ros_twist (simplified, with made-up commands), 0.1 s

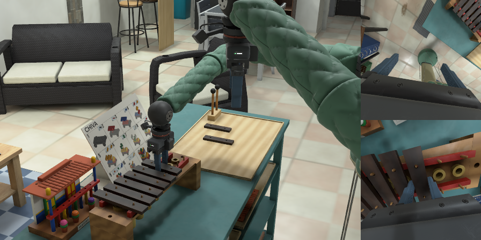R 818 -162 164, 0 -1 -100, -45 -89 1, 35. L 589 319 636, 0 0 -100, 0 -100 0, 110. Base. Camera 644 1303 1003, 6 -91 -41, -100 -7 0

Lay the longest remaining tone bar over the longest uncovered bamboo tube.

right_twist: {linear: {x: 0.000, y: 0.000, z: 0.000}, angular: {x: 0.00, y: 0.00, z: 0.00}}
right_gripper: {position: 0.000}
left_twist: {linear: {x: 0.000, y: 0.000, z: 0.000}, angular: {x: 0.00, y: 0.00, z: 0.00}}
left_gripper: {position: 0.110}
cmd_vel: {linear: {x: 0.000, y: 0.000}, angular: {z: 0.00}}
